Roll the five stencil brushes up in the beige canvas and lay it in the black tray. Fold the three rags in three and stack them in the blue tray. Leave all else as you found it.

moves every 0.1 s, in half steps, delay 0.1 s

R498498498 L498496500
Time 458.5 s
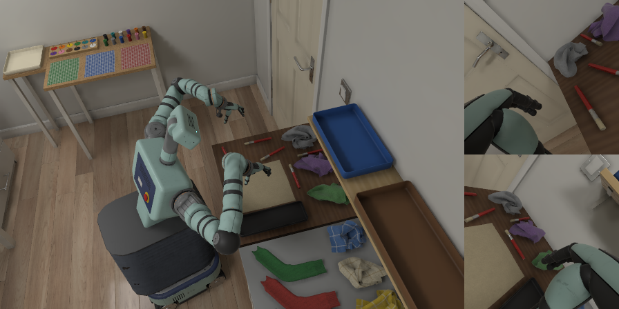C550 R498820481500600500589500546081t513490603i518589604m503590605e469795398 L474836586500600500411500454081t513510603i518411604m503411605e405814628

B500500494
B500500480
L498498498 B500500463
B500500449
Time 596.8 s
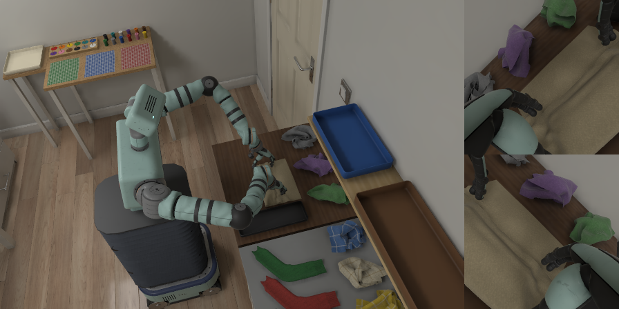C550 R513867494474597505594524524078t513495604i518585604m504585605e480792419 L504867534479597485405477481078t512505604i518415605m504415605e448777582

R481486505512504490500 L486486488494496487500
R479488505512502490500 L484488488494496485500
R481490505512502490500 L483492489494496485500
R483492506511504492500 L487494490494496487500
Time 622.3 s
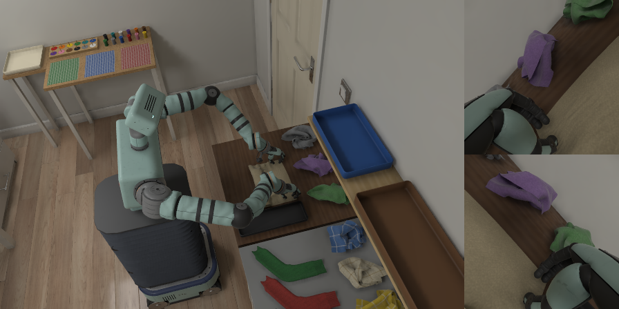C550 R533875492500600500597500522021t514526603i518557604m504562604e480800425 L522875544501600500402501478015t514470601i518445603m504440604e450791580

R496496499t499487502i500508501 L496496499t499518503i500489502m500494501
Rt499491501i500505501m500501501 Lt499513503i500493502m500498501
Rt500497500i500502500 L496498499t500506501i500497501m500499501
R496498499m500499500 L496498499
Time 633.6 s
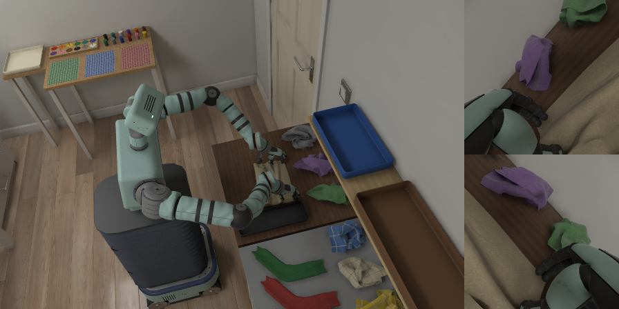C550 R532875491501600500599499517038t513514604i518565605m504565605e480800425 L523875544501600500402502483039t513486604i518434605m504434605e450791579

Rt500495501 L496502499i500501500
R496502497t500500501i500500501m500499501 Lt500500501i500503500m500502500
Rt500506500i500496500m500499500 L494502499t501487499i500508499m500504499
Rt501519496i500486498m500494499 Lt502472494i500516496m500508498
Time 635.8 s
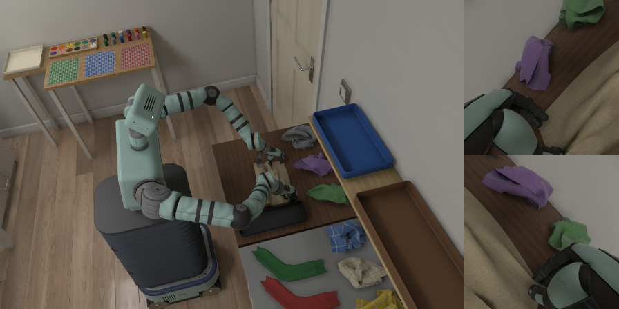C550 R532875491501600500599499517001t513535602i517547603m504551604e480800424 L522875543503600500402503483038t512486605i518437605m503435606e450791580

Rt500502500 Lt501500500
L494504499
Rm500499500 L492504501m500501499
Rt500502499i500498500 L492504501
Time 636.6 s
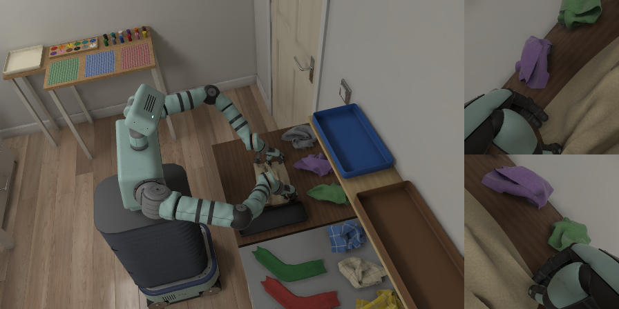C550 R532875491501600500599499517000t513535602i517546604m504549604e480800424 L520875543503600500402503483033t513482604i518437605m503437605e450790581

L494504499
L492504499t500506501
Ri500498499
L494504499
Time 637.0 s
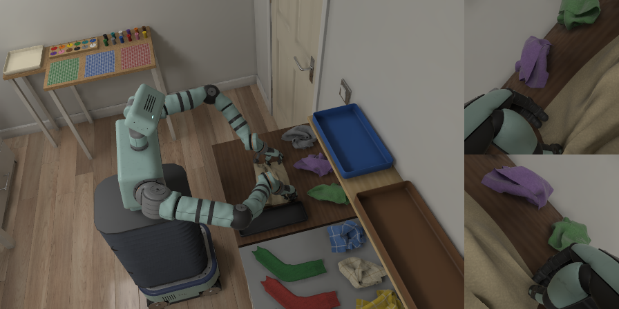C550 R532875491501600500599499517000t513535602i517546604m504549604e480801424 L519875543503600500402503483035t513484604i518437605m503437605e449790581

L494504499t500506501
hold
Ri500498500
Lt500505500
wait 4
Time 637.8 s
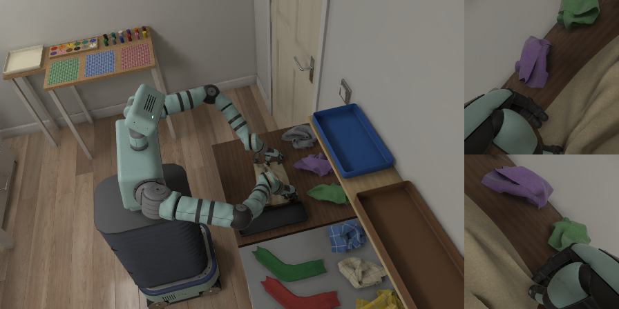C550 R532875491501600500599499517000t513535603i517546604m504548604e480800424 L519875542503600500402503483037t513486604i518437605m503437605e449790581

Rm500499500
hold
Lt500504500
Ri500498499 Lt500503500
Rt501504499
hold
hold
hold
hold
hold
Lt500502500
hold
hold
Lt500502501
hold
hold
hold
hold
hold
hold
hold
Lt500502500
hold
hold
hold
hold
Lt500501500
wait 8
L498506502499500504500
L500506502499500506500
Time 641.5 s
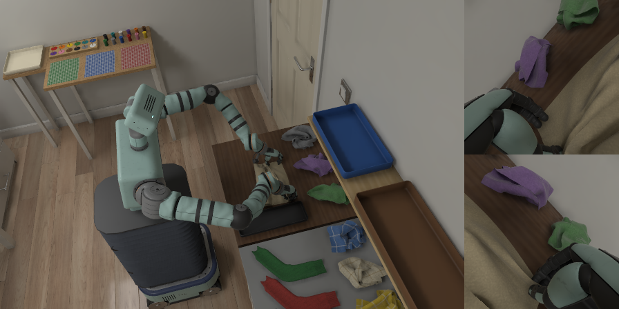C550 R532875491501600500599499517000t513535603i517546604m504548604e480801424 L519875542501600500402501483036t513485604i518437605m503437605e449790581

L500506502499500504500t500501501
hold
Lm500499501
L500506502
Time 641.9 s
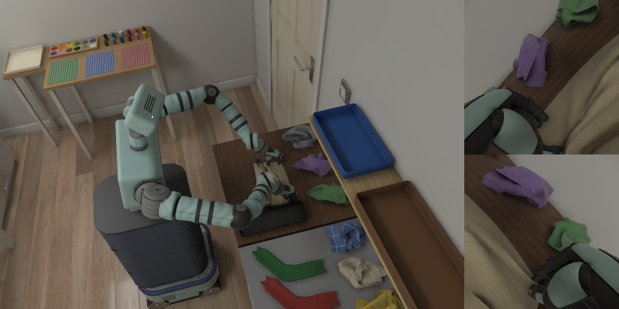C550 R532875491501600500599499517000t513535603i518546604m504548604e480801425 L519875542499600499402499483036t513485605i518437605m503437605e450790580

Li500499500
hold
L498506502500500502500t500499499
L500506502
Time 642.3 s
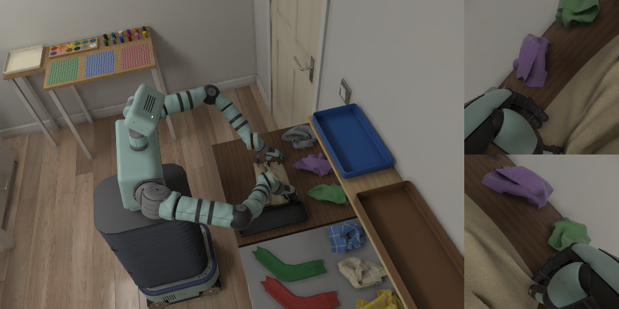C550 R532875491501600500599499517000t513535603i518546604m504548604e480801425 L519875543499600499402499483037t513486605i518437605m503437605e450790580

hold
Li500498501
Li500497501m500497501
hold
Lm500497501
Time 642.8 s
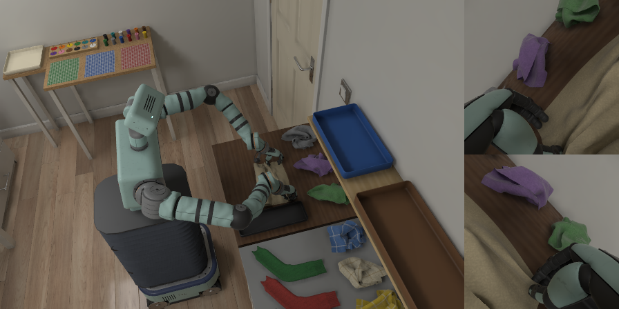C550 R532875491501600500599499517000t513535603i518546604m504548604e480801425 L520875543499600499401499483035t513485604i518438605m503438605e450790580

L500504502i500496500m500497501
Lm500496501
hold
Li500496501
Li500497501
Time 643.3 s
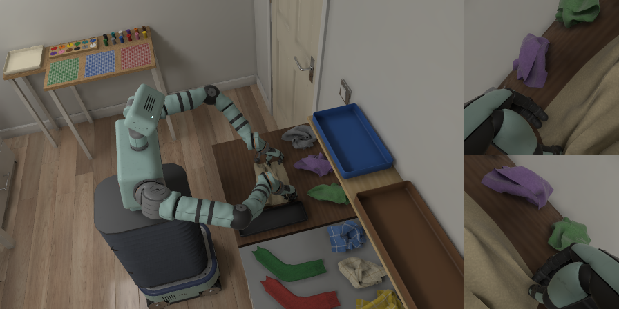C550 R532875491501600500599499517000t513535603i518546604m504548604e480801425 L520875543499600499401499483037t513485604i518436606m503436605e450790580

Lm500496502
hold
Lt500503500i500494500m500494501
L498504502500500500500
Lm500493501
L498502502500500500500
L498502500500500498500
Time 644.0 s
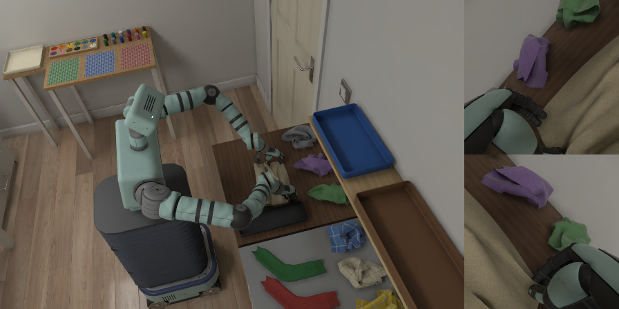C550 R532875491501600500599499517000t513535603i518546604m504548604e480801425 L520875543500600500401500483043t513488604i518431606m503433605e450790580

Lt500494500i500504500m500504500
L496500501
Li500505500m500505500
Lt500496500i500505500m500505500
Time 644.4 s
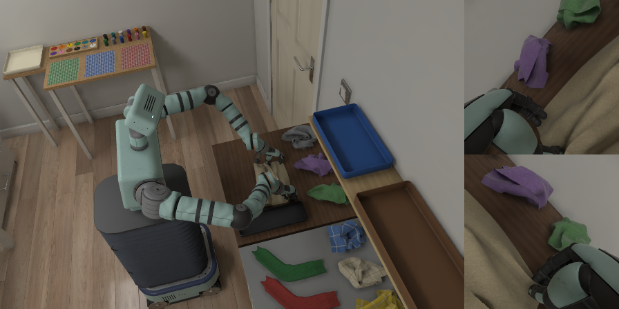C550 R532875491501600500599499517000t513535603i518546604m504548604e480800424 L520875543501600500401501483038t513484604i518433606m503435605e450790581

L498500500i500506500m500505500
Lt500497500i500506500m500505500
Lt500497500i500506500m500505500
Lt500497500i500506500m500505500
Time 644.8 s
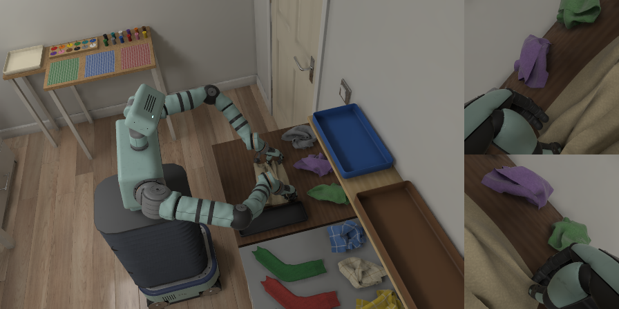C550 R532875491501600500599499517000t513535603i518546604m504548604e480800424 L520875543501600500401501483029t513481604i518439606m503440605e450790581

Lt500497500i500506500m500505500
Lt500497500i500506500m500505500
Lt500496500i500506500m500505500
Lt500496500i500507500m500505500
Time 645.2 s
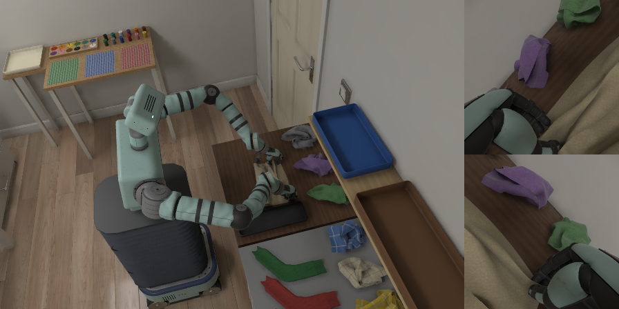C550 R532875491501600500599499517000t513535603i518546604m504548604e480800424 L520875543501600500401501483020t513478604i518445606m503446605e450790581

Lt500496500i500507499m500505500
Lt500496500i500507499m500505500
Lt500496500i500506500m500505500
Lt500496500i500505500m500505500
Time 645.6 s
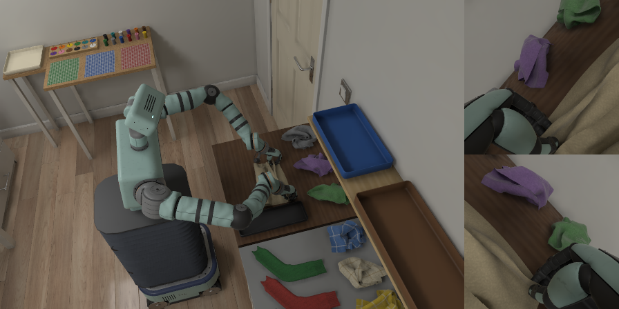C550 R532875491501600500599499517000t513535603i518546604m504548604e480800424 L520875543501600500401501483007t513473604i518454605m503453605e450790581

Lt500496500i500506499m500505500
Lt499495500i500506498m500505500
Lm500505500
Lt500494500
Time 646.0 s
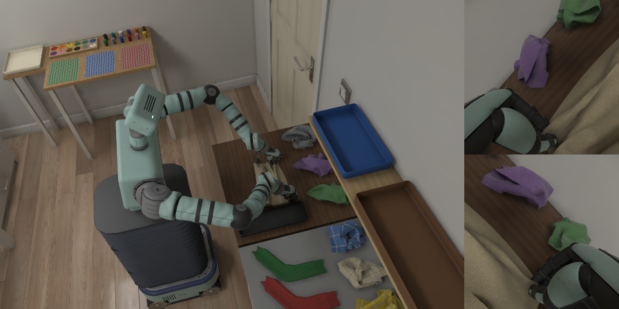C550 R532875491501600500599499517000t513535603i518546604m504548604e480800424 L520875543501600500401501483000t513470605i518459605m503459605e450790581

Lt500492498i499504499m500502499
Lt502482493i498511495m501506497
Lt503472487i497518491m501510495
Lt504470486i498519490m501510494
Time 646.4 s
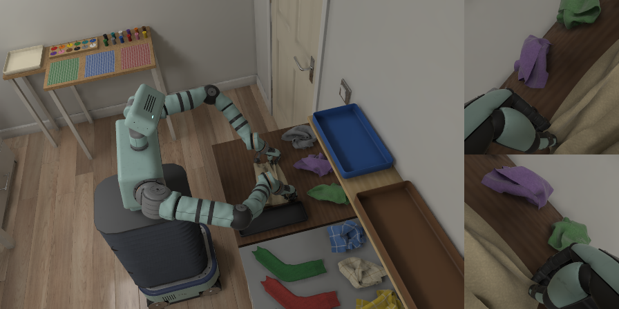C550 R532875491501600500599499517000t513535603i518546604m504548604e480800424 L520875543501600500401501483000t512470605i517459605m504460606e450790580

hold
hold
Lm501510494
hold
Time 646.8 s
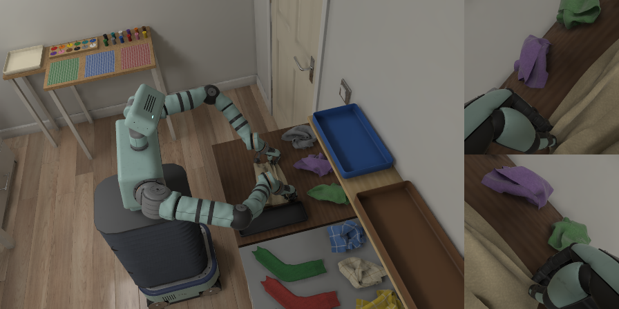C550 R532875491501600500599499517000t513535603i518546604m504548604e480800424 L520875543501600500401501483000t512469605i518461604m504461606e450790580

Lt504470485
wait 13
R496490499500500498500 L498494500500502498500
R494480497501502496500 L496486497501502496500
R492474497501502496500 L497478495501502496500
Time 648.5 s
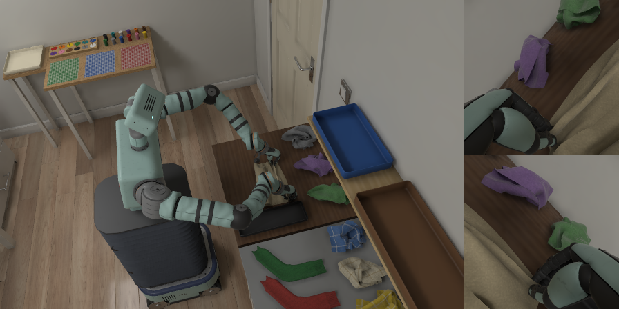C550 R532875491501600500599499517000t513535603i518546604m504548604e480800424 L520875543501600500401501483000t512469605i518461604m504461606e449790581

R488474496501504496500 L496476497501502496500
R486476496501504496500 L496478499501502496500
R486476496501502496500 L496478499501504496500
R486476498501502494500 L494478497501504494500e500488502
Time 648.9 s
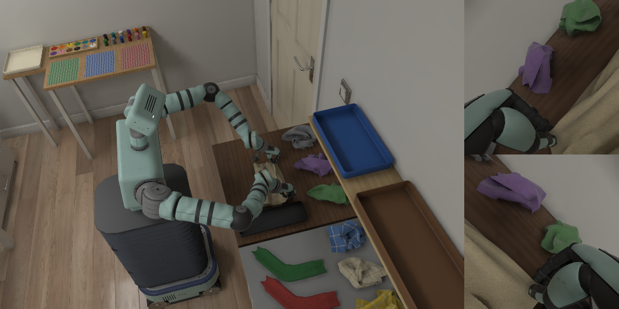C550 R530870490504600501599496515000t513535603i518546604m504548604e480798421 L520871542504600500401504485000t512469605i518461604m504461606e449788582

R482474497501502492500 L490476499501502492500
R480472497501502492500 L486476500501502492500
R478472497501502492500 L482476499501502492500
R474476498499502494500 L478478499501502492500
